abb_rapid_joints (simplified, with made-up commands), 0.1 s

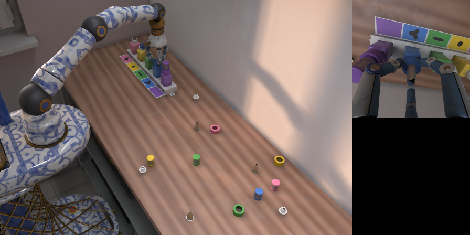R joints -22 60 -13 45 12 76 -59, 659 191 118, -1 1 -100, 32 95 0, 35, tips 0 -25 147, 23 14 147, -22 12 147. Torso joints 576. Base. Camera -40 -1085 1110, 39 62 -69, 85 -53 1
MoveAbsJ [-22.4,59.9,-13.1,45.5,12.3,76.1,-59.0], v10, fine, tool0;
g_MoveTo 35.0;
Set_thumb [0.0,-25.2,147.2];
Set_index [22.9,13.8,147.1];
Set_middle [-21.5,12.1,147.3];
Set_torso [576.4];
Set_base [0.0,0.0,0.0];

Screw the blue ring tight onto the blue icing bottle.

MoveAbsJ [-22.4,59.9,-13.1,45.6,12.4,75.9,-58.7], v20, fine, tool0;
g_MoveTo 17.6;
Set_thumb [0.0,-2.2,136.2];
Set_index [-4.1,-2.2,131.1];
Set_middle [5.5,-2.9,130.3];
Set_base [0.0,0.1,0.0];
